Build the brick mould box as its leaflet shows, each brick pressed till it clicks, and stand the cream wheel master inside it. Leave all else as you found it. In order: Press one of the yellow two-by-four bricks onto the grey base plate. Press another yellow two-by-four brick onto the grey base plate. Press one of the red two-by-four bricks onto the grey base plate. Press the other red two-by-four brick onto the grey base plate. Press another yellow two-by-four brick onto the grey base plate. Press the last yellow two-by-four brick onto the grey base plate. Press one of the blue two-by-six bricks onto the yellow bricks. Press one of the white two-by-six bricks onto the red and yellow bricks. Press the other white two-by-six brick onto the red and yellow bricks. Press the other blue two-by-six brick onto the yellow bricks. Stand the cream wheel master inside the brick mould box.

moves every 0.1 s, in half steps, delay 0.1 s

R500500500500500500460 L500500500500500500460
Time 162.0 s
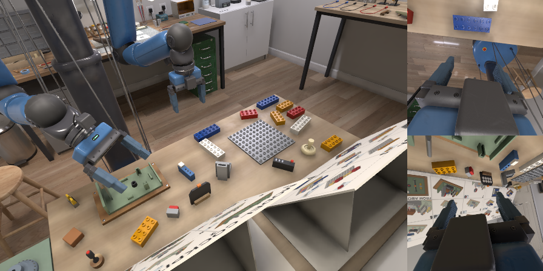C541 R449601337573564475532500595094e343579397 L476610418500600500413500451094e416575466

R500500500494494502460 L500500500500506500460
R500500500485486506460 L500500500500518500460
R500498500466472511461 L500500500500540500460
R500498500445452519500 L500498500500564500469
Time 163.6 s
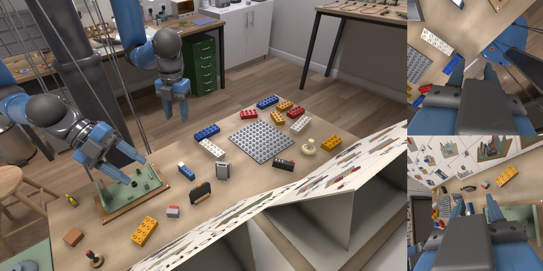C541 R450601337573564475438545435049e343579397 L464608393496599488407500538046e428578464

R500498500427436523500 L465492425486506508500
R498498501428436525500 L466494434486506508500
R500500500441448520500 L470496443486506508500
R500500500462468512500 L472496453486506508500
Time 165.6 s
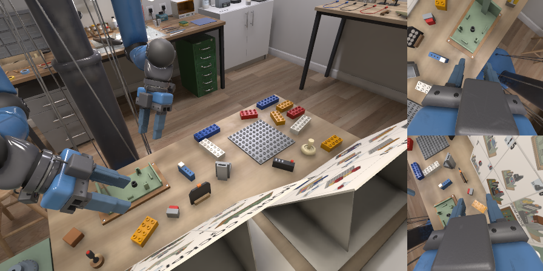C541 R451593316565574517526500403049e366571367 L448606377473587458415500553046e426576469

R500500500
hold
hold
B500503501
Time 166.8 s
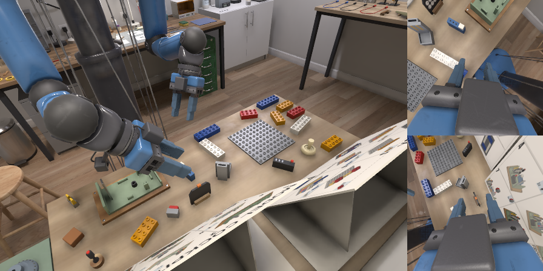C541 R485593341563574522533500406049e395571384 L476606401477586455411500546046e447576491

B494547520
B495544518
B495539516
B496531514
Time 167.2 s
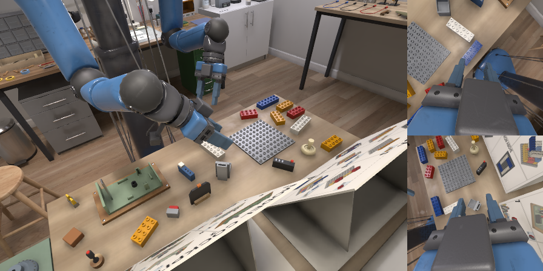C541 R504593357562574525538500408049e411571394 L493606417479586454409500541046e457576503

B497523510
B499513505
B500506502
B503508504
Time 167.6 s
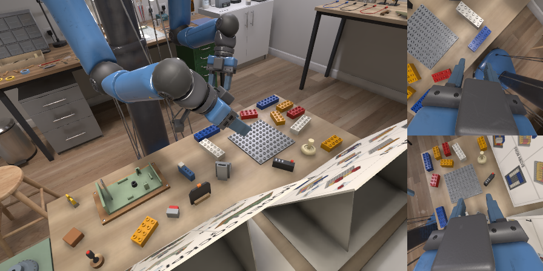C541 R514593366561574527540500409049e421571402 L501606425480586453408500539046e464576512

B507520509
B511534515
B514546520
B516554524
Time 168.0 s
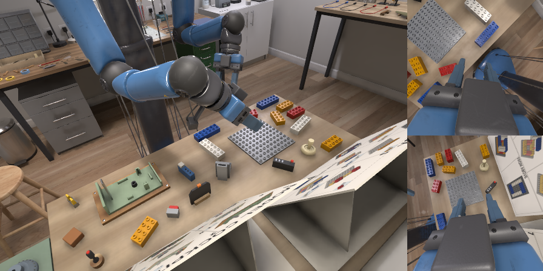C541 R530593373561574530544500410049e437571407 L514606432483587453406501535046e475576519

B517558525
B517557525
R493498498500500500500 B516554524
B515548522
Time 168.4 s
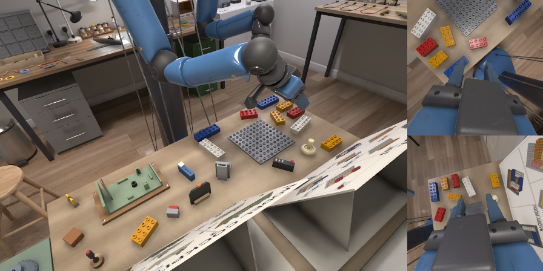C541 R561593391558574534550500414049e460571415 L541606449486586452404500528046e492576530

B512540518
R497498499 B509529514
B505518508
hold
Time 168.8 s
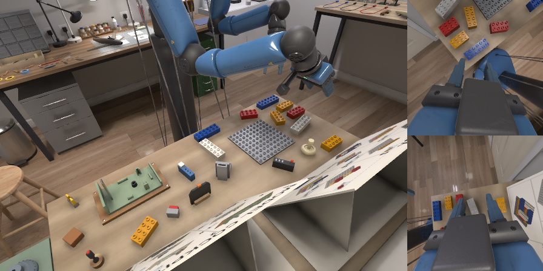C541 R581593405555575536555500416049e482571425 L558606462488586451403500523046e506576541

hold
hold
hold
hold
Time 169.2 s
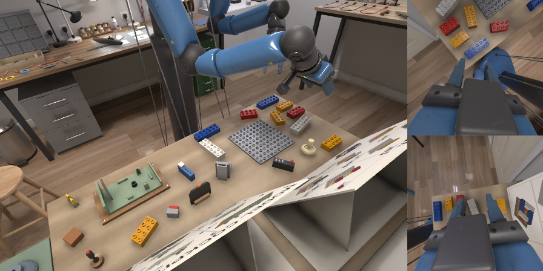C541 R579593404556574537555500416049e483571426 L557606461489587451403501523046e507576542

hold
hold
hold
hold
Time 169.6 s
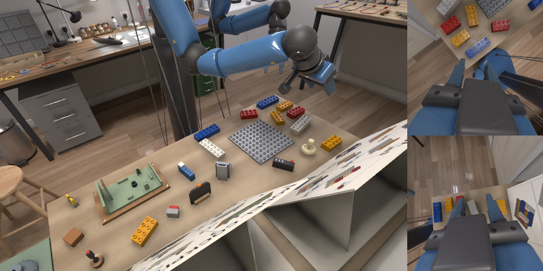C541 R581593406556575537555500416049e483571426 L558606462488586451403500523046e507576542

hold
R505522490499500503500 L500504496500504500500
R513546478498500505500 L505510490500510500500
R524556455493500509500 L510512477500520500500
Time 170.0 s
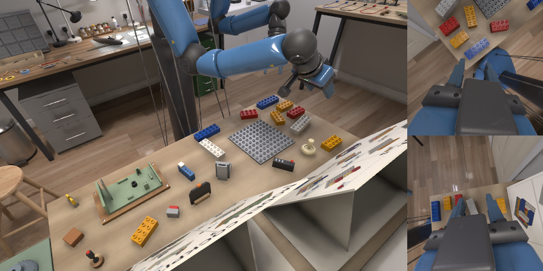C541 R581598403554576536555500417049e484571425 L558607460487587452404500527046e509577541

R531560435490500514500 L513514465500530500500
R534564425490500514500 L513514461500534500500
R534568425489500515500 L513514461501536502500
R523568447492502512500 L513516461500536500500
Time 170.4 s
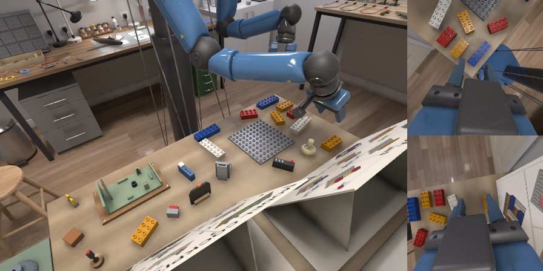C541 R589612388546584531555501417049e496562415 L561610452475586457413500550046e519579531

R512564470494502507500 L513518461500534500500
R504540488 L512520463500534500500
L512520463500534500500
L513522465500534500500
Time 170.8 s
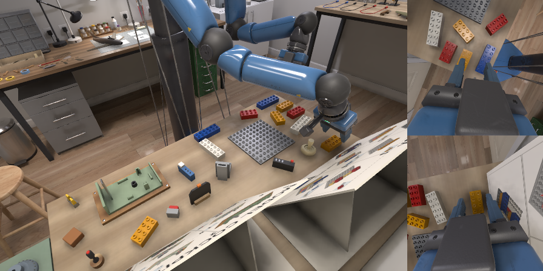C541 R590621383543586529555500416049e500558412 L564615443464586465430500571046e530579520

L513524467500532500500
L510524475500524500500
R500500500 L505524485499514498500
L502514495
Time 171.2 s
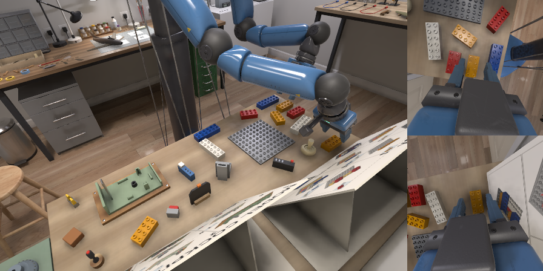C541 R590621383543586528555500416049e500558412 L566620438458586472444500583046e536577514

hold
L501498502500500500500
L500500500
hold
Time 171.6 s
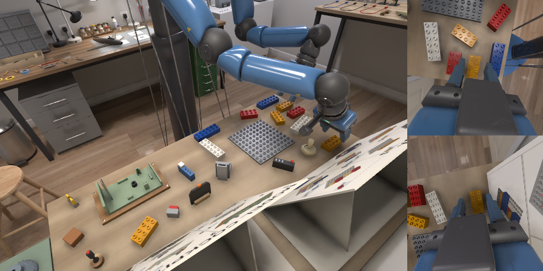C541 R590621384543586528555500416049e500558412 L566621438458587473445500584046e537577513

hold
hold
hold
R503498501
hold
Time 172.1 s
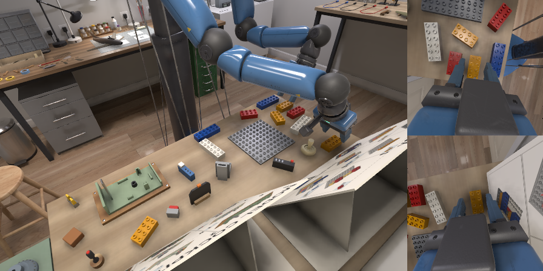C541 R590621383543586528555500416049e500558412 L566621437458587473445500584046e537577513

hold
hold
R500510500
R501522497500500500489
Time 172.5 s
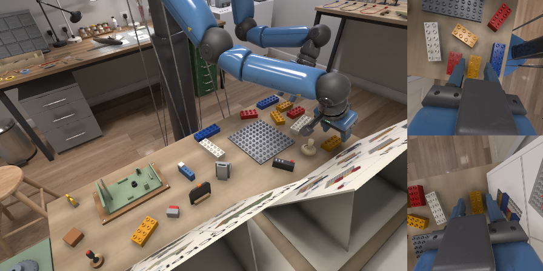C541 R591622384543586528555500416049e501557412 L566621437458587473445500584046e537577513

R503526497
R504524499
R501520502
R500514500
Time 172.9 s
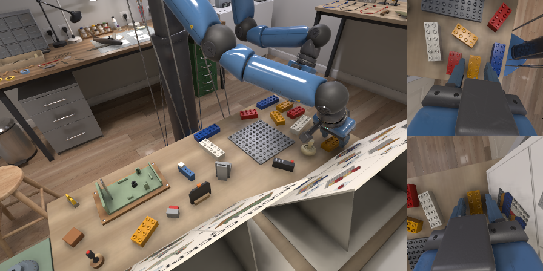C541 R591627383543586528555500416040e503555411 L566621437458587473445500584046e537577513

hold
hold
R498500501
R498500501500500500481
hold
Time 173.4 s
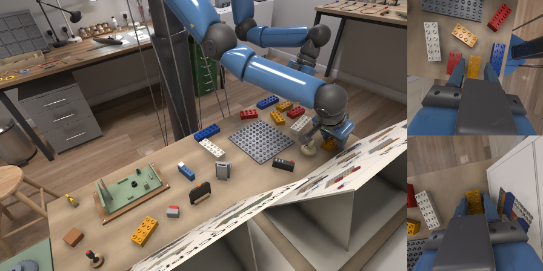C541 R591629383543586528555500416038e503555410 L566621438458587473445500584046e537577513

hold
hold
hold
hold
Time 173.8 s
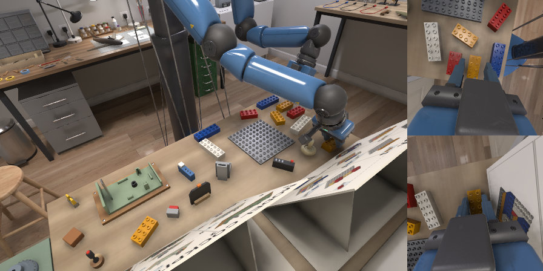C541 R591629383543586528555500416030e503555410 L566621437458587473445500584046e537577513

R500482500500500500490
R498450501
R483430500
R454426498
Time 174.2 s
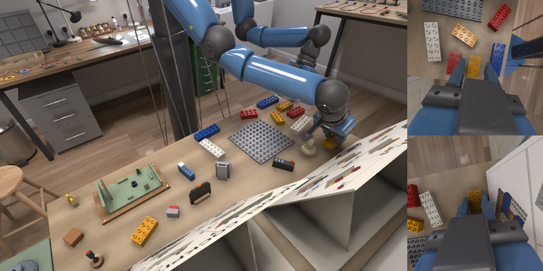C541 R591623383543586528555500416030e502557412 L566621437458587473445500584046e537577513

R428444495501498502500
R410472493 L498498501
R402492494502498499500
R400500495
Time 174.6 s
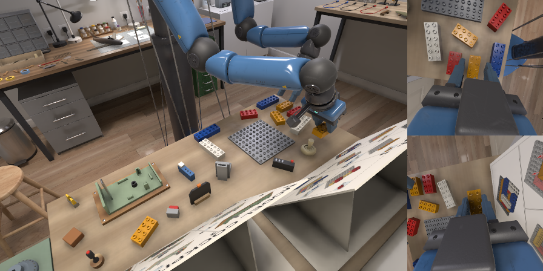C541 R577612382543586528555500417030e490565416 L566621438458587473445500584046e537577513

R400508495
R402516494501498502500
R402526494
R404536494500498500500
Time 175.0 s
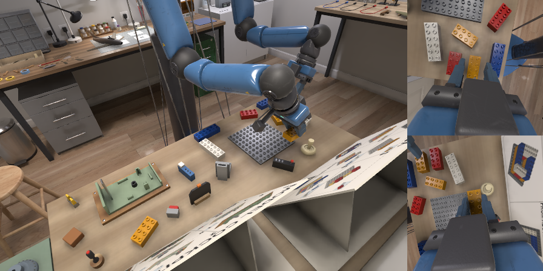C541 R555613381543586529556500417030e475573422 L566621438458587473445500584046e537577513

R419542496
R448542498
R474536499
R491526499
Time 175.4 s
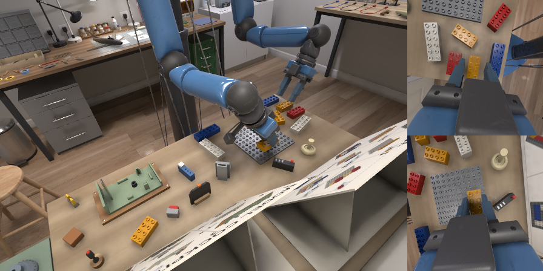C541 R537622380543585529557500418030e465576428 L566621438458587473445500584046e537577513

R499514498
R500504500
hold
hold
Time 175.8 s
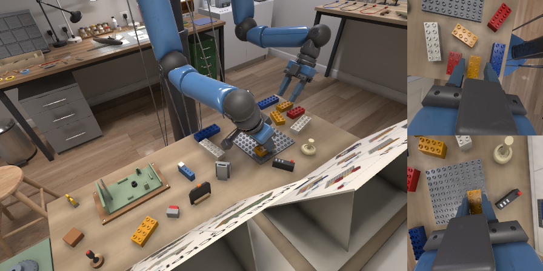C541 R537625380543586529557500418030e465576428 L566621438458587473445500584046e537577513

R500500500
hold
R500502500
hold
R500504500
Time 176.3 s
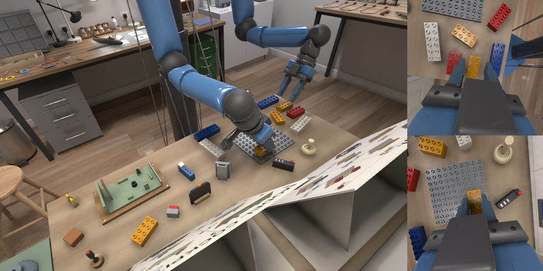C541 R537626380543586529557500418030e465576428 L566621438458587473445500584046e537577513

R500508500
R500514500
R498522501499500503500
R498528501
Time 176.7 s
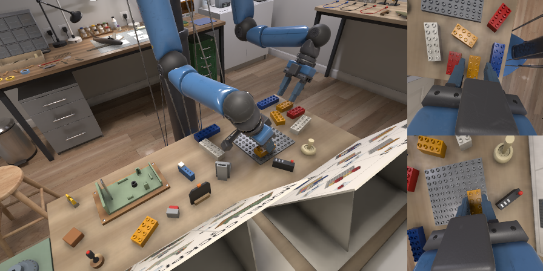C541 R537626380543585529557500418030e465576428 L566621438458587473445500584046e537577513

R498534501
R498534501500500504500
R498536501
R498536501
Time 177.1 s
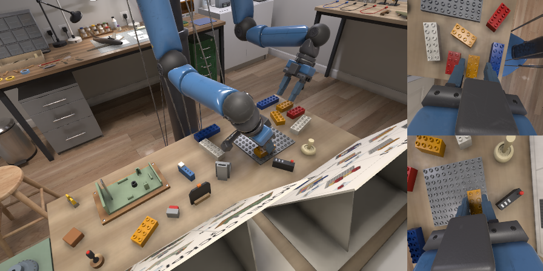C541 R537627380543586528557499418030e466576427 L566621438458587472445500584046e537577513

hold
hold
R498532501500500504500
R498530501 L502504495
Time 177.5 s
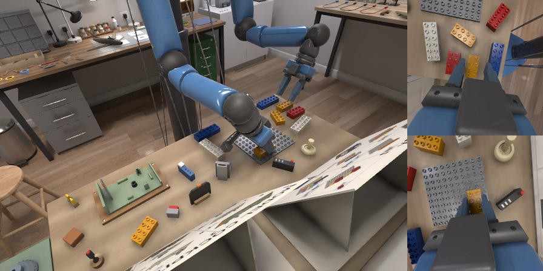C541 R537628380543586528557499418030e466576427 L566621438458587472445500584046e537577513

R500526500 L502514495
R500522500 L502524495500498500493
R500518500501500502500 L502530495
R500514500500500500500 L503530497
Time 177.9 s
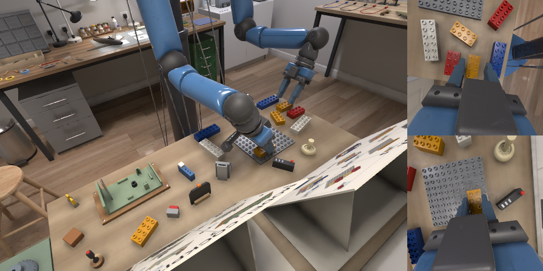C541 R537628380543586528557499418030e466576428 L566625438459586472444501583046e537577513

R500508500 L501524497
R500504500 L501516497
L500508500
L500502500
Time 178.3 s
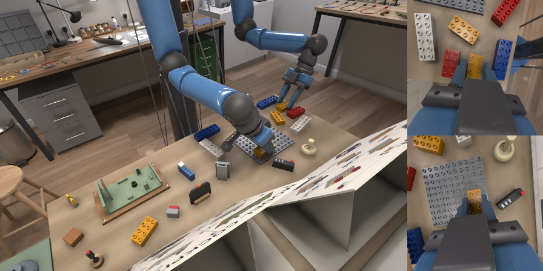C541 R537628380543586528557499418030e465577428 L566629438458586472444500583039e537578513

hold
R500504500500500500511 L500500500500500500481
hold
hold
hold
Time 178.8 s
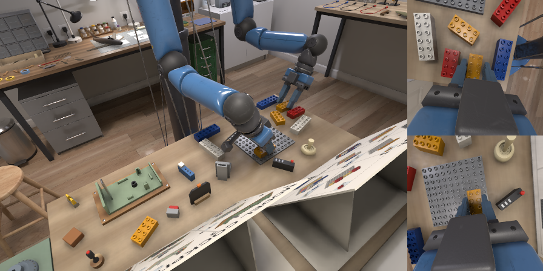C541 R537628380543586528557499418030e465576428 L566629438458586472444500583033e537577513

hold
hold
R500494500500500500509 L500496500500500500490
R500470500 L499474498
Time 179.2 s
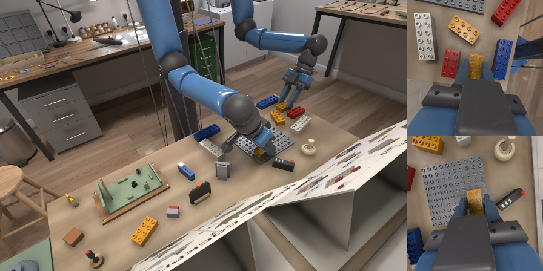C541 R537629380543586528557499418041e465576428 L566629438458586472444500583030e536577513

R499450503 L496452491
R498460518500504500500 L487452464
R497480537501510502500 L476462436
R494492562499518503500 L470478415
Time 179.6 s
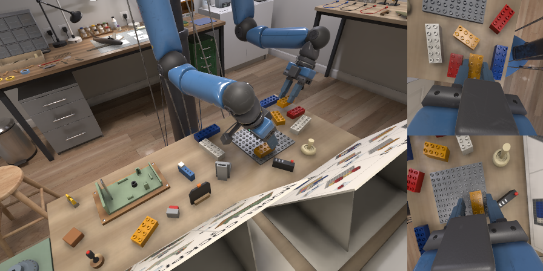C541 R537621381543586528555499417050e465577429 L565621434459587472444500583030e537577511

R493496584499524503500 L467490401
R490496593499528503500 L464494398500498500500
R491496595499528503500 L463496396
R491500595501528502500 L464500398
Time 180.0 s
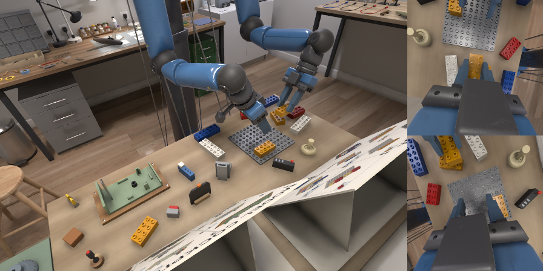C541 R535619401545588518538499407050e450579448 L556618410458587473444499583030e542571494

R490502593501528502500 L466502399
R492502591501526502500 L472504414
R492504586501524502500 L479506433
R494504564501518502500 L488522464
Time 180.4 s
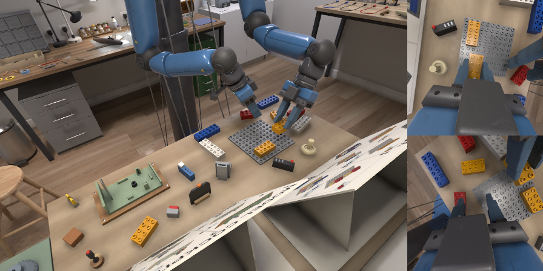C541 R533620422546588508517499402050e434577455 L549619390458587472444499583030e544564479

R495504538501510502500 L498536490
R498502518 L501534502
R500502504502502499500 L503520501
hold
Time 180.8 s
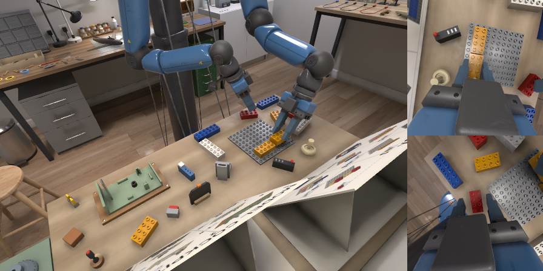C541 R532620429545589504511500401050e431576454 L548624387459587472444500583030e544562477

L500502500
hold
hold
hold
